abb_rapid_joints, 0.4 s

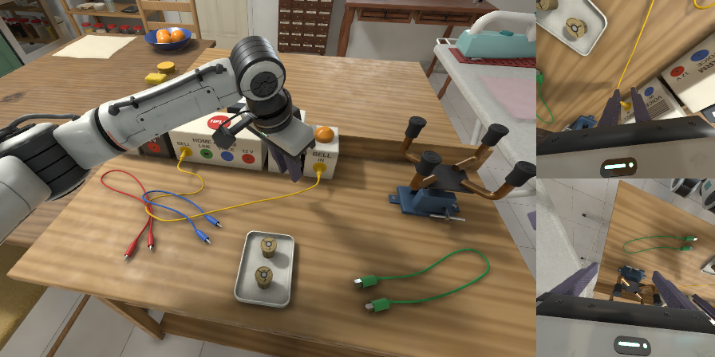R joints 54 83 -29 123 92 -96 26, 407 -368 210, 34 7 -94, -21 98 0, 128. L joints 72 22 -67 94 65 -90 27, 535 36 97, 26 -19 -95, 61 79 1, 25. Torso joints 318. Base. Head 10 47. Camera 148 14 487, 67 12 -73, 18 -98 0
T_ROB_R: MoveAbsJ [54.1,82.9,-28.6,123.1,91.6,-95.8,25.8], vmax, fine, tool0;
T_ROB_R: g_MoveTo 128.0;
T_ROB_L: MoveAbsJ [72.2,22.2,-66.7,94.0,64.6,-90.1,27.1], vmax, fine, tool0;
T_ROB_L: g_MoveTo 25.0;
Set_torso [318.0];
Set_base [0.0,0.0,0.0];
Set_head [10.1,47.1];

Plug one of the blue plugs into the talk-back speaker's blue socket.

T_ROB_R: MoveAbsJ [54.1,82.8,-28.6,123.1,91.5,-95.9,25.9], vmax, fine, tool0;
T_ROB_L: MoveAbsJ [69.2,37.8,-62.3,100.0,79.4,-89.0,-11.7], vmax, fine, tool0;
